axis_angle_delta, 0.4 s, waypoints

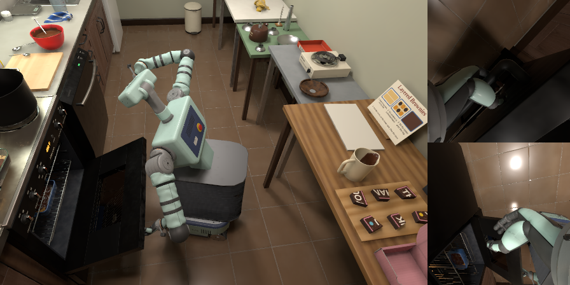R 545 -342 801, 61 72 -34, -22 -26 -94, 26, tips 13 20 104, 18 59 105, 4 59 106. L 286 380 453, 91 28 30, -29 -9 95, 16, tips 14 -31 101, 18 -60 105, 3 -60 105. Base. Camera -157 895 1858, 7 -66 -75, -99 -15 4

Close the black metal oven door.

right position: 0.0 -0.1 0.0; gripper: 2.7; thumb: 0.0 0.0 0.0; index: 0.0 0.0 0.0; middle: 0.0 0.0 0.0
left position: 4.4 1.3 9.1; rotation: 0.30 -0.95 -0.03 7.6; gripper: 5.0; thumb: 0.0 3.5 0.2; index: 0.0 0.0 0.0; middle: 0.0 0.0 0.0
base: 0.0 0.0 0.0
